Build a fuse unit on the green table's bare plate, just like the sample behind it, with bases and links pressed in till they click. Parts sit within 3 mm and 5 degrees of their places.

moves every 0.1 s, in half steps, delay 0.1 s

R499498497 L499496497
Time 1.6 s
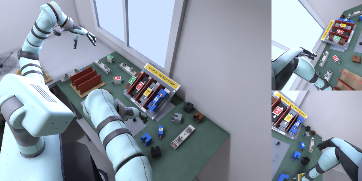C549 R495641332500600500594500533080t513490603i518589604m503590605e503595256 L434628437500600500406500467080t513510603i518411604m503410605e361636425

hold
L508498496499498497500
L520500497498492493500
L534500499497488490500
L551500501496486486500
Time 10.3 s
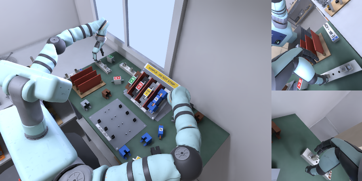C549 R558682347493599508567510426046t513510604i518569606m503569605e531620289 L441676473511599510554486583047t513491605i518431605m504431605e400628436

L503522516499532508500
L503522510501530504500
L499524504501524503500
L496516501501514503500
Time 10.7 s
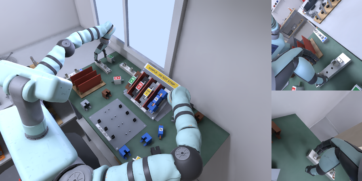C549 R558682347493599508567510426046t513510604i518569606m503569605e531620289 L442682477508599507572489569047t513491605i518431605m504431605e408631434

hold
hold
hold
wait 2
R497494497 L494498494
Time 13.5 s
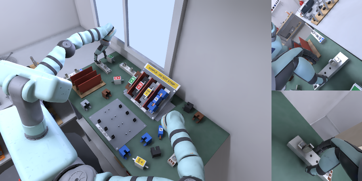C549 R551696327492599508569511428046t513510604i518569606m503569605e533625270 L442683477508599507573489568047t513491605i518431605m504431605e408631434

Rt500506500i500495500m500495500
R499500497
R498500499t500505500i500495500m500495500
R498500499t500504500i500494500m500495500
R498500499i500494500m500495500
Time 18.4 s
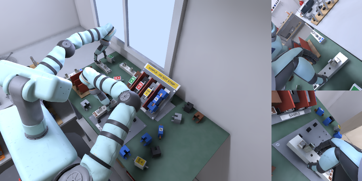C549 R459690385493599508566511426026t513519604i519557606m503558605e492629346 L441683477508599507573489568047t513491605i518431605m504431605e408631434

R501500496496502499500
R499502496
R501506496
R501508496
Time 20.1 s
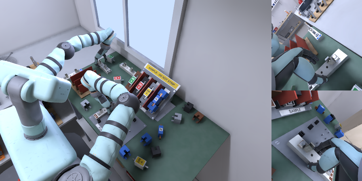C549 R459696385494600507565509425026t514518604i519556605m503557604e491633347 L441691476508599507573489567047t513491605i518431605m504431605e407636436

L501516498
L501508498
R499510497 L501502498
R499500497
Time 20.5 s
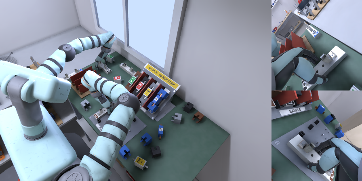C549 R459696385494600507565509425026t513518604i519556605m503557604e491632347 L441695476509599507573489567047t513491605i518431605m504431605e407639436

R499494497 L499496497
R499490497
R499490497
hold
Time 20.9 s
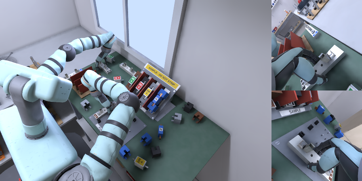C549 R459695385494600506566509425026t513518604i519557605m503558605e491632347 L442696476509599507573489567047t513491605i518431605m504431605e406638436

R499492496
hold
hold
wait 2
L499496491
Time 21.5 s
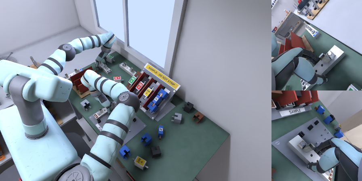C549 R459695385494600506566509425026t513518604i519557606m503558605e491631347 L442695476509599507573489567047t513491605i518431605m504431605e406638436

hold
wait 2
R499492497t501514497i499490497m500495498 Lt500494500i500505500m500504501
R498490499t500499500i500499500m500499500 L498498495
Ri500501500m500501500 L498500495i500505500m500505500
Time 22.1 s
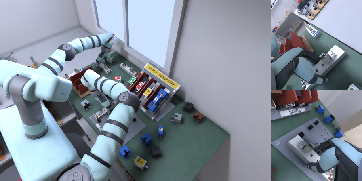C549 R459695385494600506566509425027t513518605i519558606m503558605e491631347 L442695476509599507573489567043t513488605i518433605m504433605e406638436

R496490499t500498500i500501500m500501500 L496502494t500495500i500505500m500506500
R497488497t500498500i500501500m500502500 Lt500496500i500505500m500506500
R499484497t500497500i500501500m500502500 L498500495t500496500i500505500m500505500
R501472498t500494500i500507499m500507499 Lt500495500i500505500m500506500
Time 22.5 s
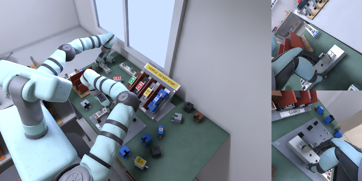C549 R458693385494600507566509425032t513516605i519561606m503561606e490630347 L442696476509599507573489567031t513483605i518439605m504440606e406638436

R504462495t500496500i499507499m500506499 L498500493t500501500i500502500m500501500
R522454487504500499500i499505499m500503499 L498498493t500490498i500506499m500504499
R543450475510500497500i499501500 L499496496t501479494i500511497m500506497
R568452465512500496500t500501500e566470451 L499492496t503471490i499516495m500509496
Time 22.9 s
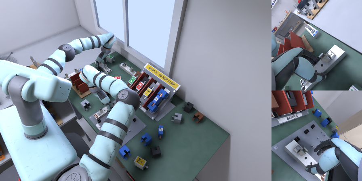C549 R462685384494599509566511425042t513512605i518567605m503567605e495622342 L441696476509599507573489567028t513483605i518442605m504441606e406639436

R588456457511500498500i500499500e577474438 L499488496
R596462456510502497500e573476432 L498482493t503473491i499517495m500511497
R599466459508502494500 L498472493
R600470463510502491500 L501452485503510499500
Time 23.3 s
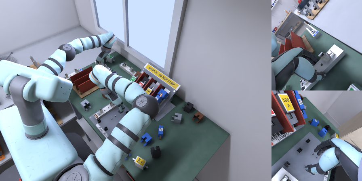C549 R481676376496598518565516426041t513513605i518566605m503566605e512617327 L442694476508599507573489567026t513480604i517441605m503441605e406637436

R601474466508500490500 L506434472503522499500
R604476469504500489500 L516424450503532497500
R606480472505502487500 L524426428506540496500
R607484474505502485500 L530436411508544496500
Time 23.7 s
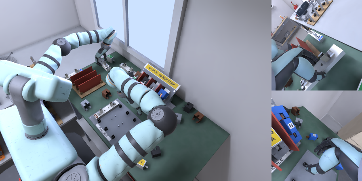C549 R504671370504597523566515427041t513513605i518566605m503566605e520611312 L445681469512599508584486552026t513481604i517442605m503442606e399624436

R607486479503502484500 L535446402507546498500
R608490483502502484500 L535458396504548501500
R609492486502500484500e518510468 L536466392503548503500e522478487
R610496490503500484500 L535474389504548506500t501473491i500518494
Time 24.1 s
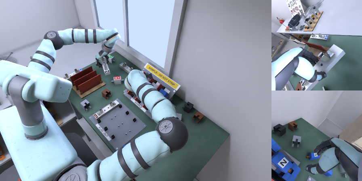C549 R528669366514596526567510426041t513513605i518566605m503566605e524610302 L452671448515598508597483519026t513481604i517442605m503442606e399617433

R610500495505500485500 L534482387502548507500
R610504496505500487500 L533488384499548508500
R608510500506500489500 L530492385499548508500e561478466
R608518507510500491500 L528500385497546509500e562480463
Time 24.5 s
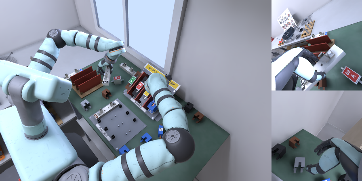C549 R553670366523593528568506427041t513513605i518566605m503566605e528615297 L460668423513599505598489482026t512481604i518442605m503441606e409612428

R604524512509500493500 L526508384495546509500e568496463
R589532513510500495500 L522514385494546506500
R568540511510500497500 L519524388494546506500
R543540511 L515536391492546504500
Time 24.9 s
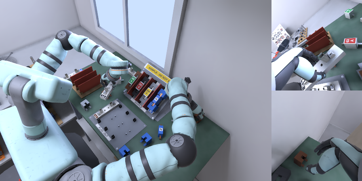C549 R574676368525590534568509427041t513513605i518566605m503566605e530624299 L465671398507600500586493449026t512481604i518442605m503441606e423612420

R521536507 L512546396492542499500
R507520505503500499500 L507554413491530497500
R499506502 L504558436492520497500
R496498501 L500554460
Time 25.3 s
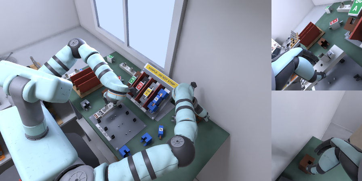C549 R579683370526590536568510427041t513513605i518566605m503566605e531628300 L468682378506600493569491428026t512481604i518442605m503441606e434621414

L497544480497502497500
L496524492e508532503
hold
hold
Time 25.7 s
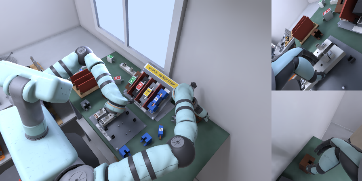C549 R579683370526590536568510427041t513513605i518566605m503566605e531628300 L468690374507599492567489427026t512481604i518442605m503441606e437627413

hold
L498496499
hold
R496496501 L499496504
R495494502 L498496506
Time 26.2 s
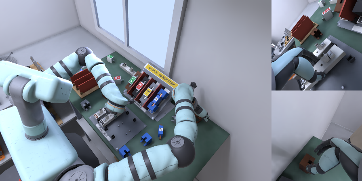C549 R579683370526590536568510427041t513513605i518566605m503566605e531628300 L469690374507599491567489427026t512481604i518442605m503441606e437627414

hold
L497496501
hold
hold
L497496501501502503500
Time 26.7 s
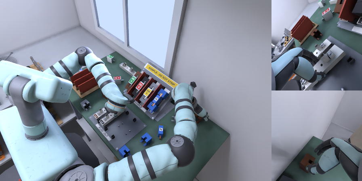C549 R579683370526590536568510427041t513513605i518566605m503566605e531628301 L469690375507599491567489427026t512481604i518442605m503441606e436627414

L497498501504502506500
L498502499t503473491m501511495
L498504499
L496506499
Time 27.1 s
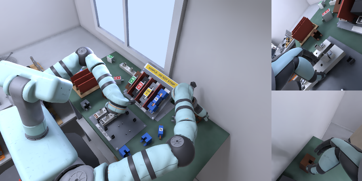C549 R579683370526590536568510427041t513513605i518566605m503566605e531628301 L469691375505600493567492426026t513481604i518442605m504441605e437627413

L496508499
L497508501
L497510501
L498508499
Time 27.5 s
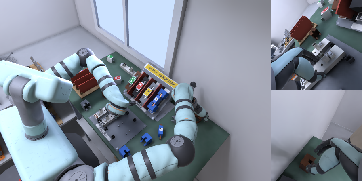C549 R579683370526590536568510427041t513513605i518566605m503566605e531628301 L469694375505600493567492426026t513481604i518442605m504441605e438629413

L498506499
hold
hold
hold
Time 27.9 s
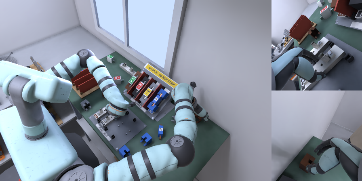C549 R579683370526589536568510427041t513513605i518566605m503566605e531628301 L469695375505600493567492426026t513481604i518442605m504442605e438629413

R499502502t500497500i500503500m500503500 L497506501
R503508503t500494500i500505500m500505500 L497512501
R507512505i500505500 L498516499
R506516506 L498520499499500502500
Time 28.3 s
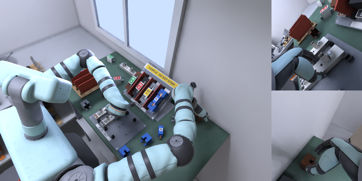C549 R580685371526590536568510427049t513508605i518570605m503570605e531630302 L469696375505600493567492426026t513481604i518442605m504442605e438630413

R506512506 L498520499i499517495m500510498
R504508506 L498520499
R501508503
R500510500
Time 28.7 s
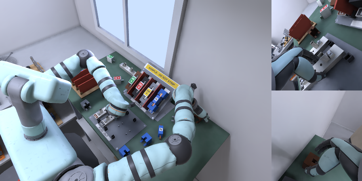C549 R581688372526590536568510427051t513507605i518571605m503571605e530632304 L468696375504600493567492426026t513481604i518443605m504442605e438630413

R498508499 L498510499
R497504501 L498502499
L498496499
R498494499 L498490499
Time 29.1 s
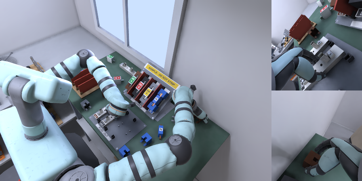C549 R581690372526590536568510427051t513507605i518571605m503571605e531633304 L469695375504600493567492426026t512481604i518442605m504442605e438629413

hold
L498492499
hold
hold
R496498499t500503500i500497500m500497500 Lt502479494i499513496m500508497
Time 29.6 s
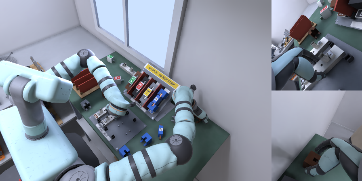C549 R581689372526589536568510427051t513507605i518571605m503571605e531632303 L469695375504600493567492426026t512481604i518442605m504441606e438629412

R496500499t500505500i500494500m500495500 L499492497t501493499i500505499m500503499
R498500499t500505500 L499490497t500501500i500499500m500499500
R498500499t500505500i500495500m500495500 L499488497t500501500i500499500m500499500
Rt500504500i500495500m500495500 L499486497t500502500i500499500m500499500
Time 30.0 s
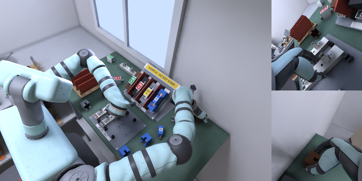C549 R581690372526590536568510427040t513512605i518565605m503565605e531633304 L469694375504600493567492426030t512482605i518439606m504439606e438628412

R497500497t500504500i500495500m500495500 L498484499t500502500i500499500m500498500
Rt500504500i500495500m500495500 L498474499t500506499i500496499m500496499
R498500499t500499500i500498500m500496500 L497462501500502500500t500506500i500493500m500494499
Rt500503499m501500500 L498450516500508500500t500504500i500495500m500496499e483464505
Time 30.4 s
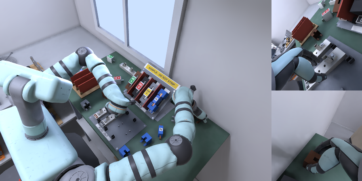C549 R581690372526589536568510427035t513513605i518561605m503561605e531633304 L469689375504600493567492426038t512486604i518435605m504435606e437624412

R496496501t500509498i500496499m500499499 L502442535502516501500i500498500e474452508
R496492501t500515497i499493498m500498499 L508446562504530501500
R496488499i499492499m500496499 L511454582506542502500i500501500m500501500
R493482495t501514498i500491498m500495499 L511464593506546502500
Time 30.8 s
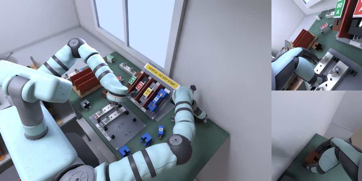C549 R581690372526590536568510427033t513516604i517561605m503562605e531632304 L471678388502600494549494413042t512488605i518434605m504433605e429612415

R490472492t501513498 L513472600506548502500
R481456489497498497500i500491498 L514478603508550501500
R467440484493498495500 L514482603508550501500
R445430476488500492500 L514486605506550500500
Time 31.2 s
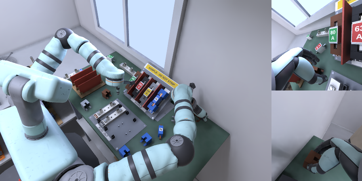C549 R577681369527590535569507427033t513516604i518561605m503562605e530626300 L474673410499600499515499401041t512488605i518434606m504434605e416606421

R420430469484500486500 L511490606507550498500e438518542
R404438470481500483500 L511496606508550496500
R397446474481500483500e465428515 L513500607508550496500
R392454481481500481500e453424532 L514504605508550496500
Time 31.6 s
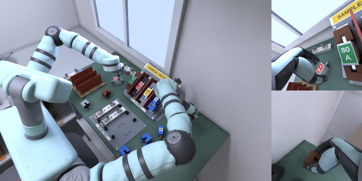C549 R558668363539589524569489428033t513516604i518561605m503562605e525610298 L478672433500600503477503403041t512488605i518434606m504434605e402610429

R388462486484500479500e444430544 L513508600508550496500
R384470493488500481500 L512512598506548494500
R383476501491498482500 L511520593506548494500
R384482510496498486500e433462563 L510524580506544494500
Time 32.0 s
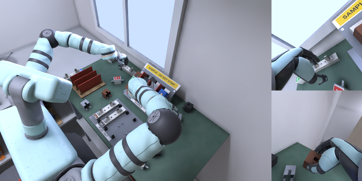C549 R534661361552584517567473431033t513516604i518561605m503562605e513597308 L481675455504600507444508418041t512488605i518434606m504434605e392618435

R385488514501498490500 L508530562504536495500
R384494521504498495500 L506532543501526496500
R386500527508498503500 L505532523501516496500
R390506535511498510500e449504554 L502520507501508498500
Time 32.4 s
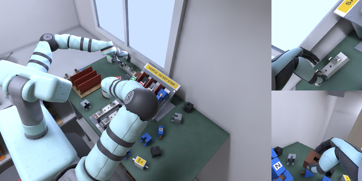C549 R509660366555581521567472431033t513516604i518561605m503562605e499593320 L482682466508599507428511431041t512488605i518434606m504434605e389625437

R395510539515498516500t502513498e459514549
R399514545518498521500e477530547
R403522551518498526500 L501496496
R410528557520498533500
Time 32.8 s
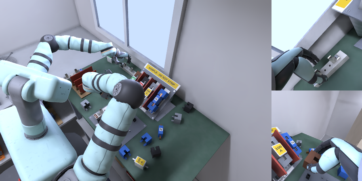C549 R487664377543584531570490430033t513515604i518561605m503561605e492597331 L482683466508599507427511432041t512488605i518434606m504434605e389625438

R416534557521498537500
R428538553520498535500
R443540546517500529500
R461540531512500521500
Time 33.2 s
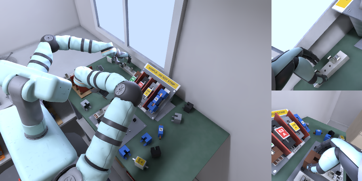C549 R470672389522588543570516430033t513515604i518561605m503561605e492609339 L482683466508599507427511432041t512488605i518434606m504434605e389625438

R478536520506498513500
R488522509504498506500
hold
hold
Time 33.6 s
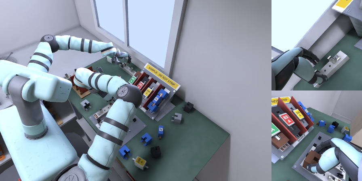C549 R467678392517587546569522431033t513515604i518561605m503561605e493615341 L482683466508599507427511432041t512488605i518434606m504434605e389625438

hold
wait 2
R504498495 L499496496
L500496494
hold
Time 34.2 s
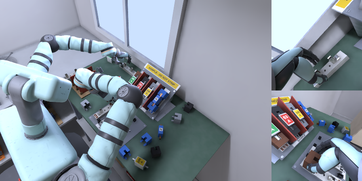C549 R468678392517587546569522431033t513515604i518561605m503561605e493615341 L482683466508599507427511432041t512488605i518434606m504434605e389625438

hold
hold
R501502498499502502500 L504506501t500502500i500497500m500497500
R501508496497504501500 L508518503
R501510496 L513534507503500499500
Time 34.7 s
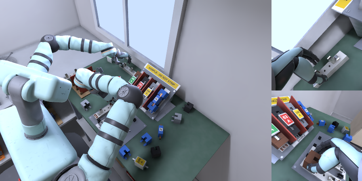C549 R468679392517588545568522431033t513515604i518561605m503561605e493616341 L483685466508599507427511432043t512489605i518433606m504433605e390627438

R501506498 L515544512
R498502499 L512532508
R496500501e501512504 L506516502
R494500500497500497500 L501506498
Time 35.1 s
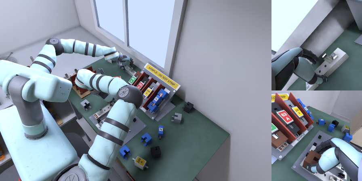C549 R468680392518588544568522430033t513515604i518561605m503561605e493617342 L486693468508599508427512432046t512490605i518431606m504431605e394631438

R494502498490500492500 L499504497
R494504498487500489500 L499504497
R492508497489500490500e471510517 L499508497
R495510496494500494500
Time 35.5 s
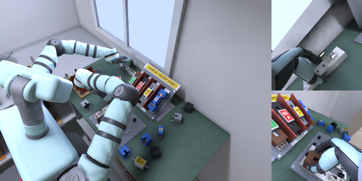C549 R467682392523590538569512429033t513515604i518561605m503561605e487617345 L486695469508599508428512432046t512490605i518431606m504431605e394632438

R499512496
R499512496
R499512497
R501510498
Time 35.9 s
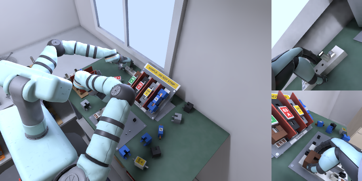C549 R466685392524590536569510428033t514515604i518561605m503561605e487620346 L486695469508599508427512432046t512490605i518431606m504431605e394633438

R501508498
hold
hold
hold
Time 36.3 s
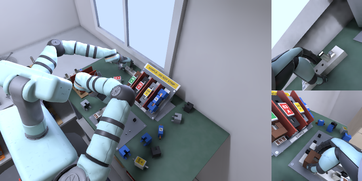C549 R466687392525590536569510428033t514515604i518561605m503561605e487621346 L486695469508599508428512432046t512490605i518431606m504431605e394633438

R498498499t500510498i500494499m500497499 L499498496t501497500i500503500m500503500
R497496501t500503500i500498500m500499500 Lt501495500i500505500m500505500
R498494499t500499500i500501500m500501500 L499500497m500505500
R499494497500500500500t500498500i500501500m500501500 Lt500495500i500505500m500505500
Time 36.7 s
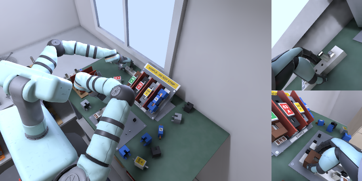C549 R466687392525590536569510428034t513515604i518562605m503562605e486620346 L486695468508599508427512432039t513487605i518434606m504435605e394633438

R499492497t500498500i500501500m500501500 L499500497t500496500i500506500m500505500
R499490497t500498500i500502500m500502500 Lt500496500i500506500m500505500
R499482497t501496500i500504500m500504500 L499498496t500496500i500506500m500505500
R505474493 L499498496t500496500i500501500m500501500
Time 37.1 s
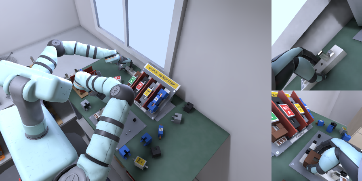C549 R466685392525590536569510428039t513513604i518564605m503564605e486619346 L486696469508599508428512432030t513483605i518440606m504440605e394633438

R523474476503510510500t500498500i500503500m500503500 Lt500494499i500504499m500501499
R544478458504520518500 L499496497t501484496i500511497m500504498
R563484442503530529500 L501492496t502475492i499518494m500509497
R575488431501540534500e611530431 L501488496t502474491i499518494m500509497
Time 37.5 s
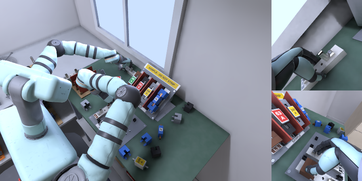C549 R472681386519591536560517422045t514510604i518567605m503568605e500618338 L486696469508599508427512432027t513481604i518441606m504440605e394633438

R579490426496544535500 L496480492t502474491i499519494m500510497
R575492425494546536500 L489472488
R574494424492548533500 L483454483500496500500
R574494424489550530500 L479434476499492497500
